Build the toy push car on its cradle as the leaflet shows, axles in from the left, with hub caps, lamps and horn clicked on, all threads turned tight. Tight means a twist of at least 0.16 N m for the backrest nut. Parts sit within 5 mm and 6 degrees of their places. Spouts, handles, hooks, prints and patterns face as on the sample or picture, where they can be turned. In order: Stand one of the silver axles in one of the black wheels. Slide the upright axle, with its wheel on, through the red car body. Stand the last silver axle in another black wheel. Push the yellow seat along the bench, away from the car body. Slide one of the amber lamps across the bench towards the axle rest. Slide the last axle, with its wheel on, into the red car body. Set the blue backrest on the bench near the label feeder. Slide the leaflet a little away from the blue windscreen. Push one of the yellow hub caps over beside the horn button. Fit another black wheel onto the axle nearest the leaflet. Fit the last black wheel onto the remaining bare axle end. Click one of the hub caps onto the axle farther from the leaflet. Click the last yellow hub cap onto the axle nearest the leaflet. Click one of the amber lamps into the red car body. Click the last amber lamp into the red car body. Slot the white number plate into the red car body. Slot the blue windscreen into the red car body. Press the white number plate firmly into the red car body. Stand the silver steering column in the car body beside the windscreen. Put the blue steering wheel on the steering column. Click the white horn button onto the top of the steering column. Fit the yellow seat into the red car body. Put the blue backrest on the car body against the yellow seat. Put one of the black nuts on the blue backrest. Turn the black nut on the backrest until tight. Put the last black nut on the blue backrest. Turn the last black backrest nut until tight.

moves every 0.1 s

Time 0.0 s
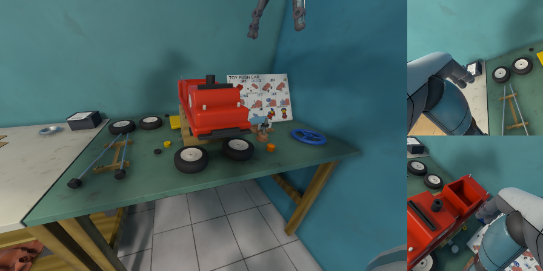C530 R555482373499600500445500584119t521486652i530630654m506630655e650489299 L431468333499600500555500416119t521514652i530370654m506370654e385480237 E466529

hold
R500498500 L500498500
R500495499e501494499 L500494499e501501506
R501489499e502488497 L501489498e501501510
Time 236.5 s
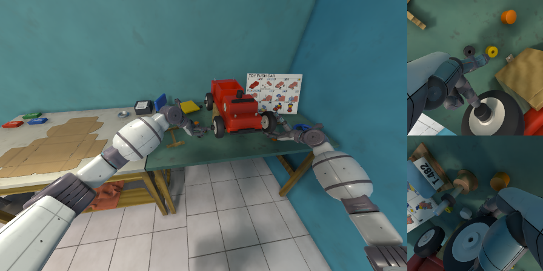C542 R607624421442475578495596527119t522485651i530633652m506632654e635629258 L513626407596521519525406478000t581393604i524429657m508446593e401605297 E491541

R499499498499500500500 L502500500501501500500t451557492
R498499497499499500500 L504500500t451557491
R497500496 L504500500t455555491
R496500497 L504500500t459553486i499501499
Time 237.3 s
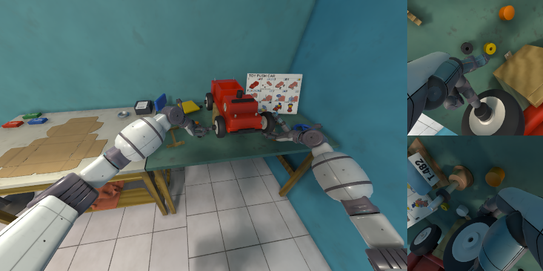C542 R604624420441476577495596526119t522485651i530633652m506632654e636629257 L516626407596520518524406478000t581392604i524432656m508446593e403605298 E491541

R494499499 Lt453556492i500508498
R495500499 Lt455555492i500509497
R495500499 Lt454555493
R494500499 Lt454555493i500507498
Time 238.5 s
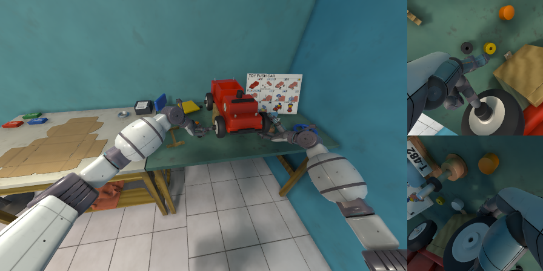C542 R597624419441476577495596526119t521484651i530633652m506632654e634631256 L516626407596520518524406477000t581392604i524431656m508446593e403605298 E491541

R494499499 Lt453556493i500501500
R494499499 Lt453555493
R494499500 Lt453556492i500501500
R495500500500499500500 Lt451557492
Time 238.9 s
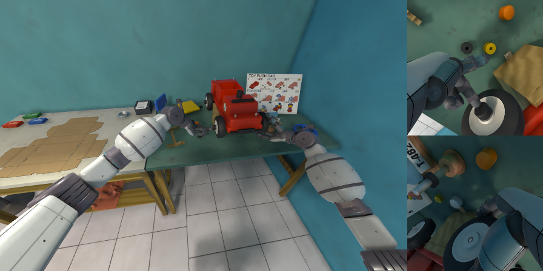C542 R594624419441476577495596526119t521484651i530633652m506632654e633632256 L516626407596520518524406477000t581392604i524428657m508446593e403605298 E491541

R495500499 Lt451557491
R495500499 Lt455555491i500502500
R495500499 Lt459553486
R496499499 Lt460552487i500503499
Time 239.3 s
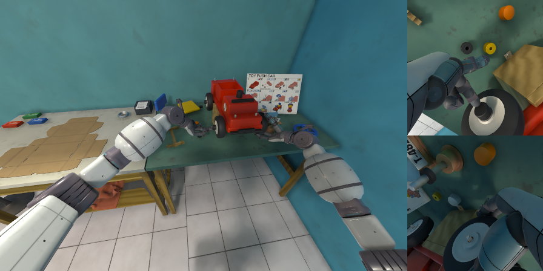C542 R592624418441476577495596526119t521484651i530633652m506632654e633632256 L516626407596520518524406477000t580393604i524427657m508446593e403605298 E491541

R496500499 Lt457554491i499503499
R496500499 Lt455555493
R497500500 Lt453556492i499500499
Lt453557492i499500499
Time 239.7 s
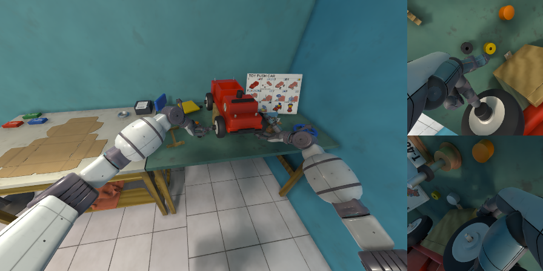C542 R591624418441476577495596526119t521484651i530633652m506632654e632632256 L516626407596520518524406477000t581393604i524429657m508446593e403605298 E491541

Lt454556492
Lt454555493i499499499
Rt499512503i499483505m500489502 Lt454555493
Rt500505501i500494502m500496501 L498500500t454555493i500499499
Rt500501500i500501500m500501500 L496499500t452557492
Rt500501500i500501499m500501499 L495499500500500501500t452557491
Rt500499500i500500499m500501499 L496500500t453555493
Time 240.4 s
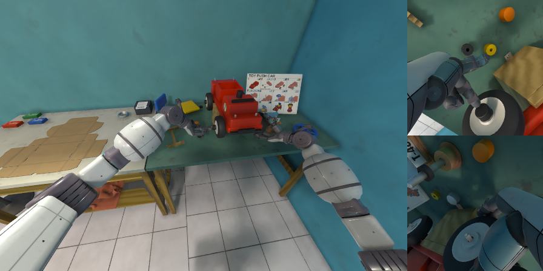C542 R591624418441476577495596526119t522484650i530636651m506634654e632632256 L514625407596520518524406477000t581393604i524429656m508446593e402605298 E491541

Rt500499500i500500499 L498500500t453555493
Rt500498500i500502499m500502499 Lt453556492
Rt500495499i500506496m500506496 Lt451557492
R501500500t500489495i499511493m500509493 Lt451557492
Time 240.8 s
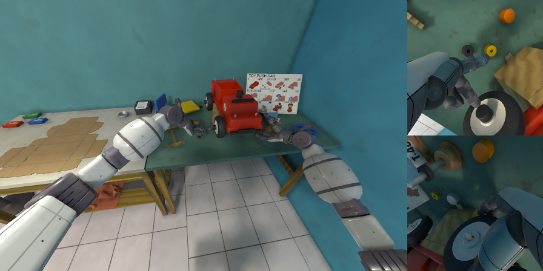C542 R591624418441476577495596526119t522480650i530638649m506636652e632632256 L514625407596521518525406477000t580393605i524429656m508446593e402605298 E491541

R508500501t500491494i499512491m500510492 Lt455555491
R517500502t500495496i500506495m500504496 Lt460552486i499500499
R525498500t500500499i500500499m499500500 Lt458554486
R527496498500501499500t500503500i500497502m500497502 Lt455555490
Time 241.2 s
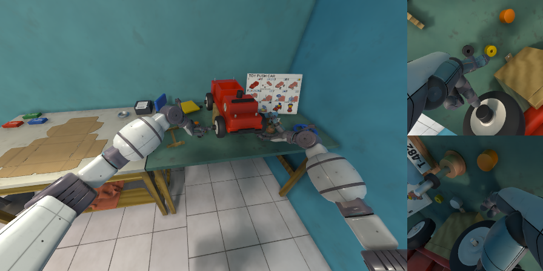C542 R595624418441476577495596526119t522472645i530647642m506644646e634631256 L514625407596521518525406477000t580393604i524429657m508446593e402605298 E491541

R521494495i500497503m500497502 Lt456554493i498500499
R511493493i500497503 Lt456554493
R504494495i500497503 Lt455555493i499500499
Ri500497502 Lt453556492i499499499
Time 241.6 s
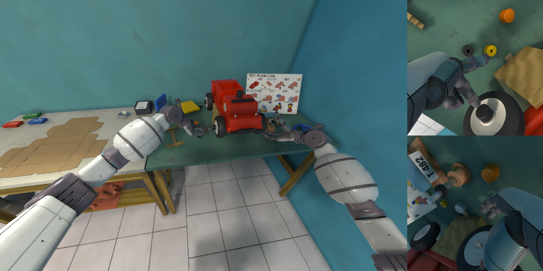C542 R603621416441477577496596526119t522475645i530643645m506641648e637629254 L514625407596521518525406477000t581392604i524429656m508446593e402605298 E491541

R500500500i500497502 Lt455555492
Rt501500500 Lt454555493
Rt500500501 Lt454555492
Rt500501501i501498501 Lt454555493
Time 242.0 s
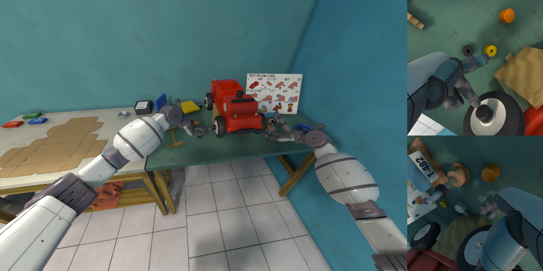C542 R603621416441477577496596526119t522475646i530640647m506641648e637629253 L514625407596521518525406477000t581393604i524430656m508446593e402605298 E491541

Rt499504503i502496503m501497502 Lt454555493
Rt500508505i503489506m502493504 Lt452557491i500499499
Rt500510506i503491506m503491506 Lt454555493
Rt500509505i502491505m502492505 Lt453555493
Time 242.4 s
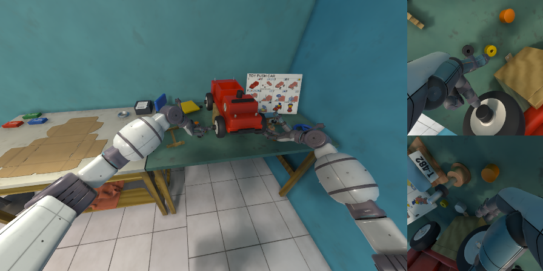C542 R603621416441477577496596526119t521481650i533632652m508635652e637629253 L514625407596521518525406477000t581393604i524430656m508446593e402605298 E491541

Rt500505502i501498502 Lt453556492
Lt453555493
Lt451557492
Ri500501500 Lt451557492
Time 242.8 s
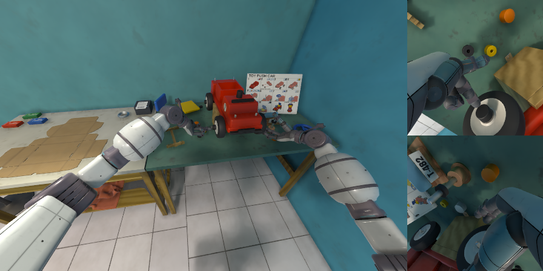C542 R603621416441477577496596526119t521486652i534630653m509630655e637629253 L514625407596521518525406477000t578394608i524429656m508446593e402605298 E491541

Lt455554492
R500499500t500501500i500495501m500499500 L499500499t460552486i499500499
R504489501500500499500t500504501i500491501m500495500 L490499496t460551487
R508476502500499497500t500507501i500489501m500492500 L479497491501502502500t457553492
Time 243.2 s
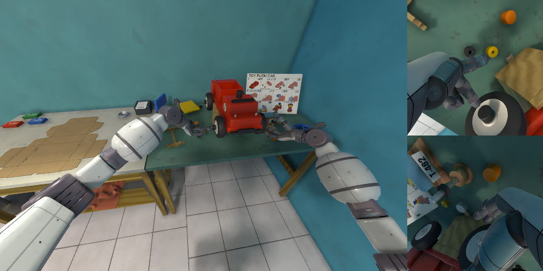C542 R604618416441477577497596526116t521489652i533623655m509628655e638628253 L511625406596521518525406477000t581393604i524429656m508446593e401605297 E491541

R511462503501499495500t500510501i500489500m500489500 L471491479503505506500t454556492i498500499
R513453504502498494500t500511501i500489500m500489500e520474511 L470485467505509509500t454556492e464485484
R513447505502498493500t500511500i500489500m500489500 L469482460506511510500t455555493i499499499e460482482
R513444506502498492500t500511500i500489500m500489500 L469481459507511511500t455554493i499499499e461481480
